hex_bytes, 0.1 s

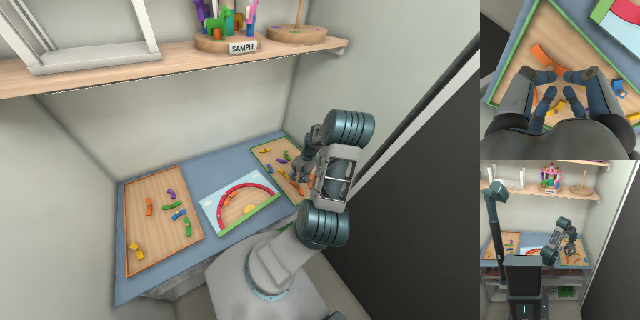R 320 713 539, 0 100 0, -34 0 94, 23, tips 0 -21 157, 21 0 157, 0 21 157, -21 0 157. Base. Camera 784, 0 73 69, 100 0 0

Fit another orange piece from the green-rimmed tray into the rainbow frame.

6FD7D380B800800800D9C800800800800800800800800800800800800800800800
